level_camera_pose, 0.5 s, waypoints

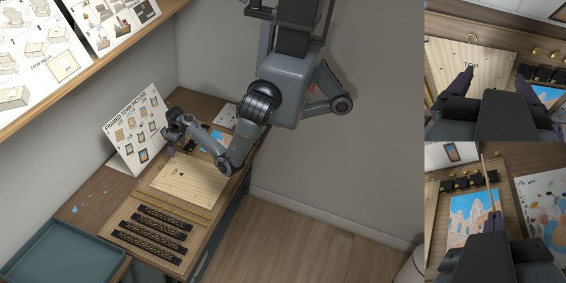R 145 1284 1501, -68 65 32, 43 0 90, 5. L -151 1266 1329, 0 100 0, 43 0 90, 94. Base. Camera 1370, 1 68 74, 100 -2 0
R536821625432565532543500590005 L462817582500600500543500590094 B500500500

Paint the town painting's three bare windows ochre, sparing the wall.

R538821625432566532543500590000 L462816582
